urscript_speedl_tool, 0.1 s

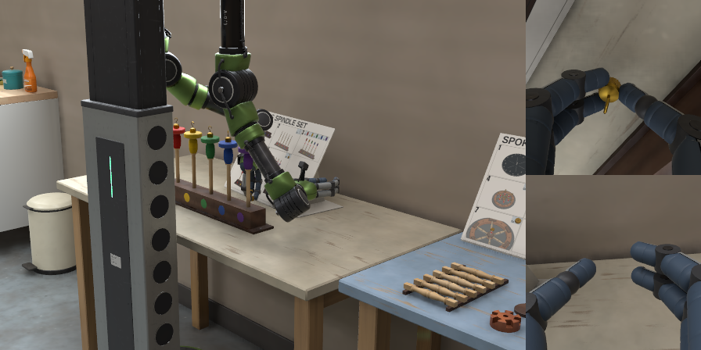R 187 589 2075, 73 0 69, 69 0 -73, 28, tips 0 -23 145, 12 22 146, -12 22 147. L -40 693 2285, 1 100 2, -38 2 -93, 8, tips 0 12 144, 12 -12 146, -12 -13 146. Base. Camera 740, 0 26 96, 100 0 0

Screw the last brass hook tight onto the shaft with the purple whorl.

speedl(in_tool([0.002, -0.001, -0.004, 0.00, 0.00, 0.00]), a=5) # right
rq_move(197) # right
set_thumb([0.000, 0.000, 0.000]) # right
set_index([0.000, 0.000, 0.000]) # right
set_middle([0.000, 0.000, 0.000]) # right
speedl(in_tool([0.077, 0.009, -0.215, 0.00, -0.01, -0.65]), a=5) # left
rq_move(255) # left
set_thumb([0.000, -0.013, -0.003]) # left
set_index([0.000, 0.000, 0.000]) # left
set_middle([0.000, 0.015, -0.008]) # left
set_base([0.000, 0.000, 0.00])
